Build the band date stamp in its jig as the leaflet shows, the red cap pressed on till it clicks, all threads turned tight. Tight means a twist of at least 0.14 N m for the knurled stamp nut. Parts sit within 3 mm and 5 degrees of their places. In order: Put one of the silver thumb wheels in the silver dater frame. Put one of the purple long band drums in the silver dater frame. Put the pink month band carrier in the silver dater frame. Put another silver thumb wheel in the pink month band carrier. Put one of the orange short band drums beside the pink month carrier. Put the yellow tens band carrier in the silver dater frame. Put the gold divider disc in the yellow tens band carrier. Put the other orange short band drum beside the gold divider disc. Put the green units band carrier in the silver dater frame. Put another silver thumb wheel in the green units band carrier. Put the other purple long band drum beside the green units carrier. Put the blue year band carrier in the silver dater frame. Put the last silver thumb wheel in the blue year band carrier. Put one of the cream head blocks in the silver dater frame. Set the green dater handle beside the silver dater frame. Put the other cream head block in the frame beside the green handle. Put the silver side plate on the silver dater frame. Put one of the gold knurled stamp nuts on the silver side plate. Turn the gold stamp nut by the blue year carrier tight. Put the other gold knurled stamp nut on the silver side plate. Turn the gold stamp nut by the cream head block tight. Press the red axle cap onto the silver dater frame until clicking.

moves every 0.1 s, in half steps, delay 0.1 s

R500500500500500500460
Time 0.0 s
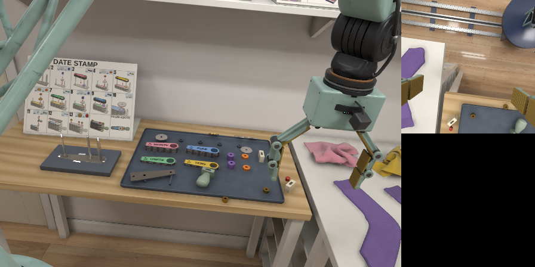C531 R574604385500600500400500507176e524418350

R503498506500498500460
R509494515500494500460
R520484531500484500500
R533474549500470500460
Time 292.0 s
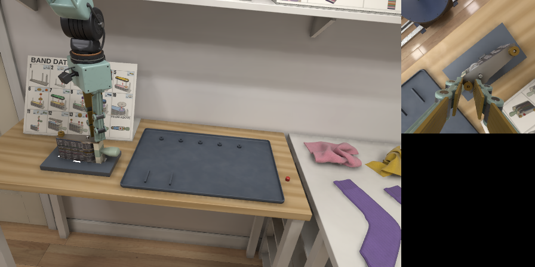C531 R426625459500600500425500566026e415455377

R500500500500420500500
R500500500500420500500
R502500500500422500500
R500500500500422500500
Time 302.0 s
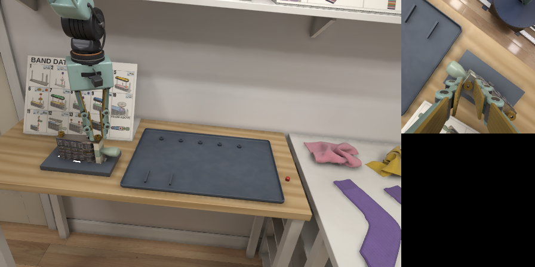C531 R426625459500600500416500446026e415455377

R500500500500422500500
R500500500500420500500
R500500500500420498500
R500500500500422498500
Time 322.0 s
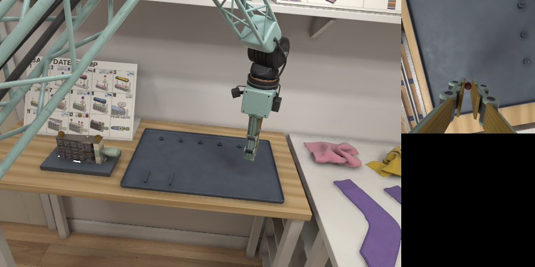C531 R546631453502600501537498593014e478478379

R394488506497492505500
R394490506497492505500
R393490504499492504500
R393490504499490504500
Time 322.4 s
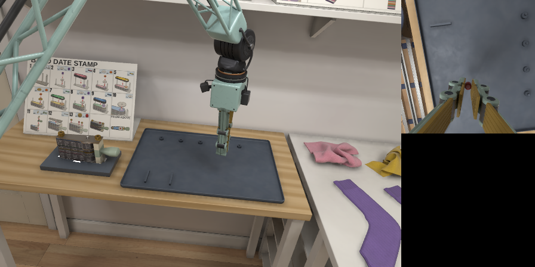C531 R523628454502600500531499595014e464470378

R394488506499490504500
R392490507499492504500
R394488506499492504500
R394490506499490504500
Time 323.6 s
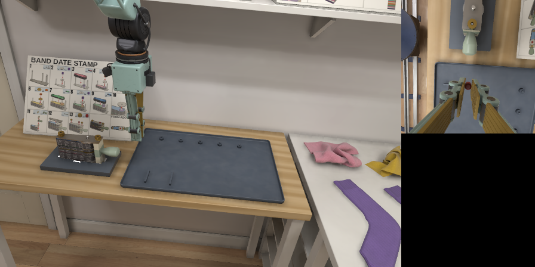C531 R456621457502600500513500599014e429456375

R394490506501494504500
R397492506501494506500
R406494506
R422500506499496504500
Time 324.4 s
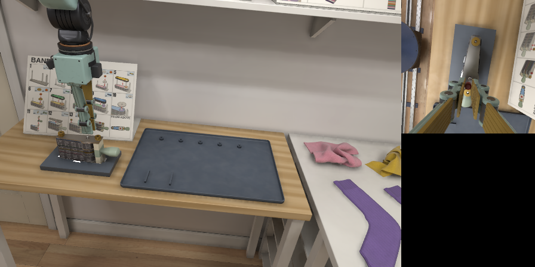C531 R419619459502600500507500600014e410453374

R494506501
R498504502500500502500
R500500500
hold
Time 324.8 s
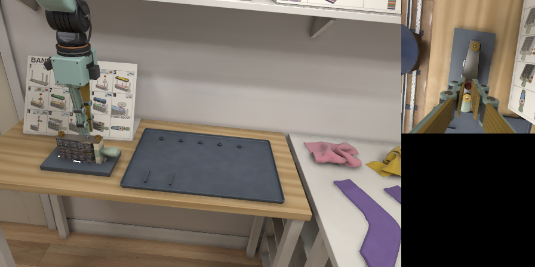C531 R418621459500600500507500600014e410454374

hold
hold
R500504502
R501510504
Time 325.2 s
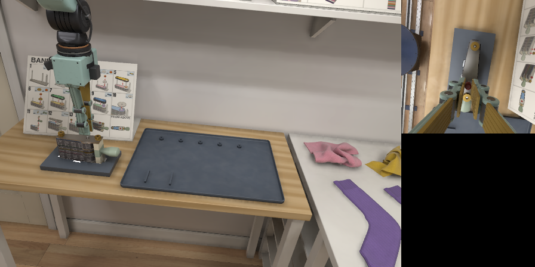C531 R418620459500600500507500600014e410453374

R500512502
R500508500
R500506500
R500506500
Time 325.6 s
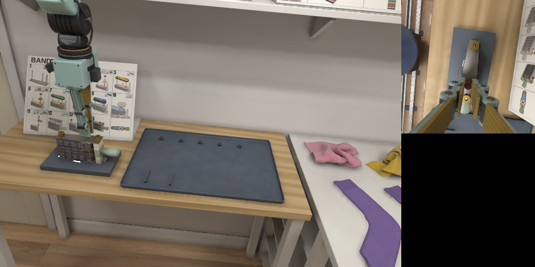C531 R418623459500600500507500600014e410454376

R500506500
R500506500
R500508500
R500506500
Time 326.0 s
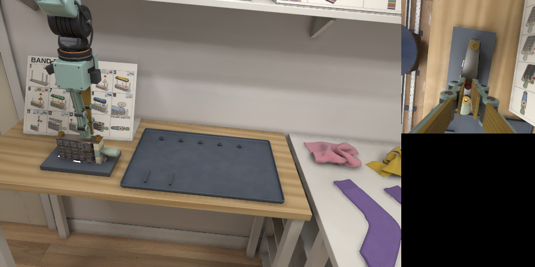C531 R418624459500600500507500600014e410455377

R500506500
R500506500
R500508500
R500512500
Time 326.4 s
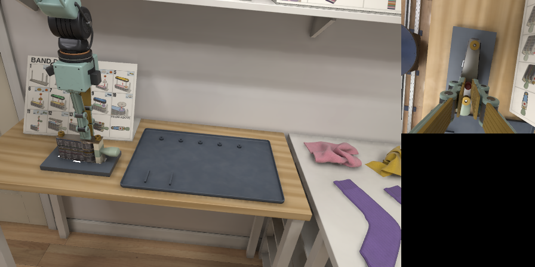C531 R418625459500600500507500600014e410455378

R500512500
R500500500
hold
hold
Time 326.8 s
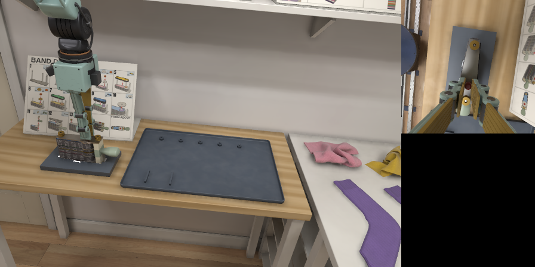C531 R418625459500600500507500600014e410455378

hold
hold
hold
R500498500
R500494500
hold
hold
hold
R500500500
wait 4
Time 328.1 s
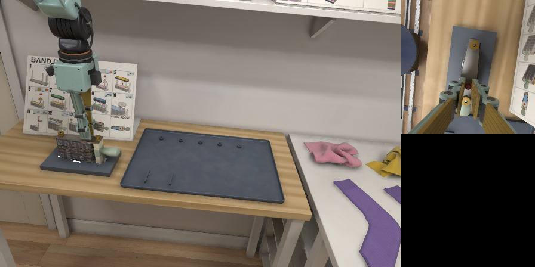C531 R418625459500600500507500600014e410455378

hold
hold
hold
R500500500500500500531
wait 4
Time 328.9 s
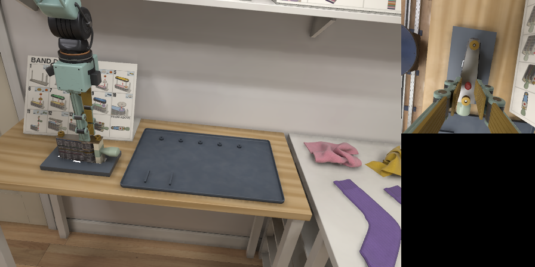C531 R418625459500600500507500600044e410455378

hold
R500498498
R499486496
R498472488
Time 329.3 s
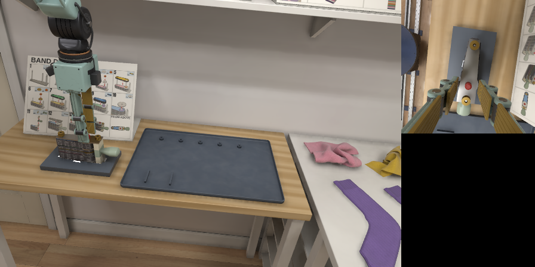C531 R418624459500600500507500600045e410455377

R497456474
R497444458
R497436448
R497436446
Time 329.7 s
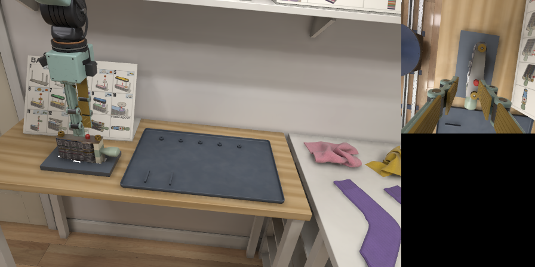C531 R417614452500600501507499600045e410450368

R496448454
R496462464
R498476478
R500484486
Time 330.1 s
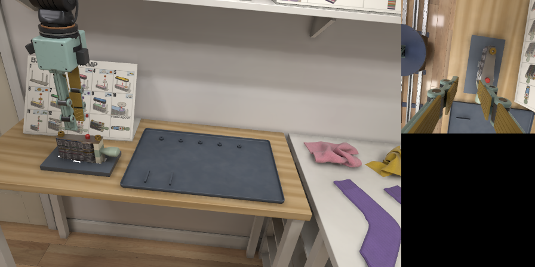C531 R416603443500600502507498600045e408443352

R499492494
R499496496
R500498498
hold
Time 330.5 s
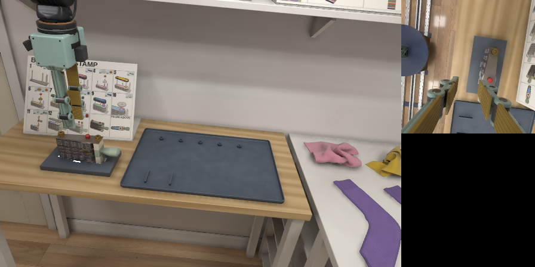C531 R416602442500600500507500600045e408442351

hold
hold
hold
hold
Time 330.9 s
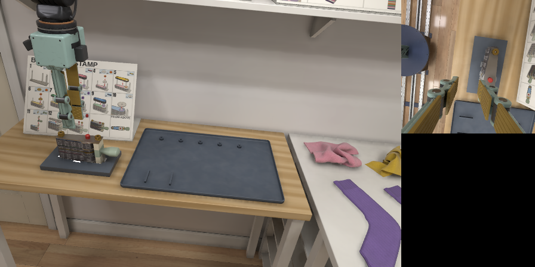C531 R416602442500600500507500600045e408442351

hold
hold
hold
hold
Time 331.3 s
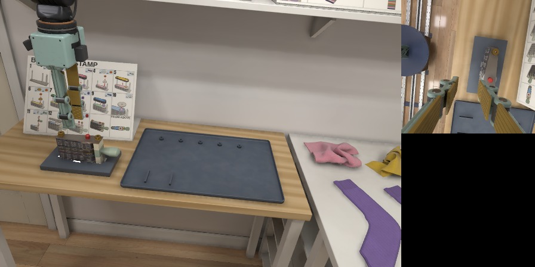C531 R416602442500600500507500600045e408442351

hold
hold
hold
hold
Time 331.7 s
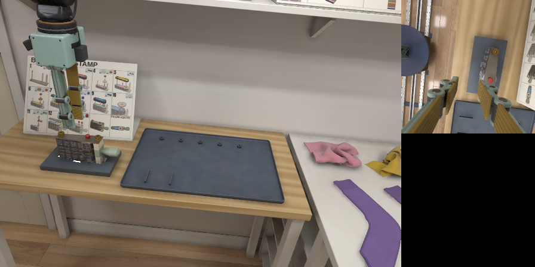C531 R416602442500600500507500600045e408442351

done
